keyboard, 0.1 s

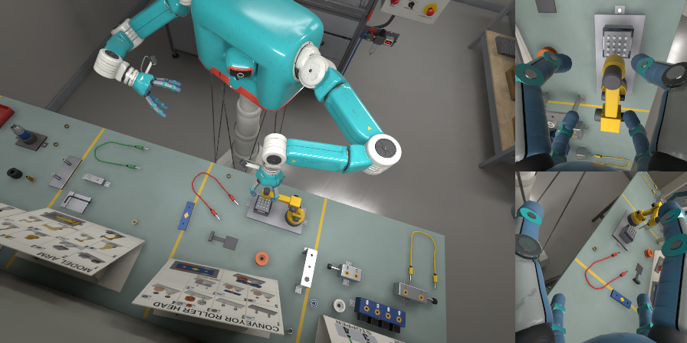R -246 758 637, 84 51 -17, -22 3 -98, 126, tips 0 -73 123, 72 0 123, 0 72 123, -72 0 123. L 102 829 333, 0 99 -14, -47 13 87, 78, tips 0 46 123, 45 0 124, 0 -46 123, -45 0 123. Base. Camera 1080, 8 90 43, 100 -9 0

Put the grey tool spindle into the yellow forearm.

L> a16 r10 s9 k2 j2 z2
